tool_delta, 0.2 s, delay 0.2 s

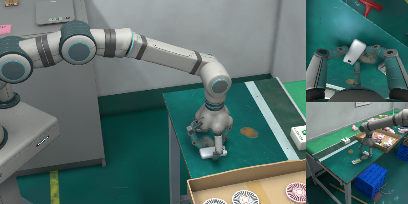R 164 1182 1261, 0 100 0, -18 0 98, 59, tips 0 -40 179, 35 20 179, -32 19 179. Camera 1201, -2 61 79, 100 3 0

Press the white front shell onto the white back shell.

R500499499500500500495t500500500i500500500m506495500
